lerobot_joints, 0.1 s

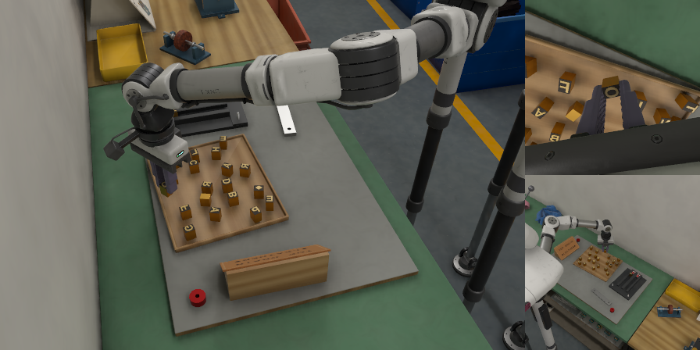R joints -41 103 108 82 74 73 -74, 830 16 64, 1 -1 -100, 60 -80 1, 18. Torso joints 627. Base. Camera 822 780 772, -17 -71 -68, -96 26 -3
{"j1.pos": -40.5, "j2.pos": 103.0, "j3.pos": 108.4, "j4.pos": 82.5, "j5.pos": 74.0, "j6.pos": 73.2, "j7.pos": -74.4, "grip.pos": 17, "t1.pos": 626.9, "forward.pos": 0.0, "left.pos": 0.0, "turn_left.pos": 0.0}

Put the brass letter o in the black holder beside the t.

{"j1.pos": -40.3, "j2.pos": 104.6, "j3.pos": 107.0, "j4.pos": 83.3, "j5.pos": 72.8, "j6.pos": 74.7, "j7.pos": -73.7, "grip.pos": 0, "t1.pos": 626.9, "forward.pos": -0.3, "left.pos": -0.1, "turn_left.pos": 0.0}
